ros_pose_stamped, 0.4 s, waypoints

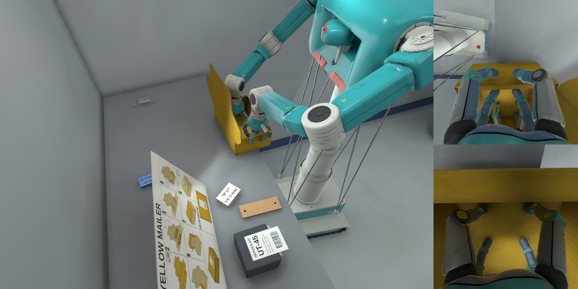R 457 -91 15, 0 0 -100, -81 58 1, 79, tips 0 -46 123, 47 0 123, 0 46 123, -46 0 123. L 414 88 84, 6 -3 -100, 57 82 1, 37, tips 0 25 123, 25 0 123, 0 -25 123, -25 0 123. Base. Camera 649 799 891, -7 -66 -75, -98 17 -6
right_pose: {position: {x: 0.4571, y: -0.0915, z: 0.0150}, orientation: {x: 0.458, y: -0.889, z: -0.003, w: 0.000}}
right_gripper: {position: 0.0792}
right_thumb: {thumb_x: 0.0000, thumb_y: -0.0464, thumb_z: 0.1233}
right_index: {index_x: 0.0466, index_y: 0.0000, index_z: 0.1229}
right_middle: {middle_x: 0.0000, middle_y: 0.0462, middle_z: 0.1225}
right_ring: {ring_x: -0.0464, ring_y: 0.0000, ring_z: 0.1231}
left_pose: {position: {x: 0.4136, y: 0.0880, z: 0.0836}, orientation: {x: 0.301, y: 0.953, z: -0.008, w: 0.033}}
left_gripper: {position: 0.0370}
left_thumb: {thumb_x: 0.0000, thumb_y: 0.0254, thumb_z: 0.1230}
left_index: {index_x: 0.0249, index_y: 0.0000, index_z: 0.1232}
left_middle: {middle_x: 0.0000, middle_y: -0.0250, middle_z: 0.1230}
left_ring: {ring_x: -0.0255, ring_y: 0.0000, ring_z: 0.1232}
base: {forward: 0.0000, left: 0.0000, turn_left: 0.000}

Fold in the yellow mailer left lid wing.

right_pose: {position: {x: 0.4553, y: -0.0924, z: 0.0012}, orientation: {x: 0.458, y: -0.889, z: -0.007, w: -0.002}}
right_index: {index_x: 0.0356, index_y: 0.0000, index_z: 0.1240}
right_middle: {middle_x: 0.0000, middle_y: 0.0454, middle_z: 0.1232}
right_ring: {ring_x: -0.0502, ring_y: 0.0000, ring_z: 0.1235}
left_pose: {position: {x: 0.4152, y: 0.0856, z: 0.1196}, orientation: {x: 0.300, y: 0.953, z: -0.008, w: 0.031}}
left_gripper: {position: 0.0372}
left_thumb: {thumb_x: 0.0000, thumb_y: 0.0253, thumb_z: 0.1230}
left_index: {index_x: 0.0248, index_y: 0.0000, index_z: 0.1233}
left_middle: {middle_x: 0.0000, middle_y: -0.0249, middle_z: 0.1230}
left_ring: {ring_x: -0.0252, ring_y: 0.0000, ring_z: 0.1231}
base: {forward: -0.0005, left: 0.0000, turn_left: 0.000}
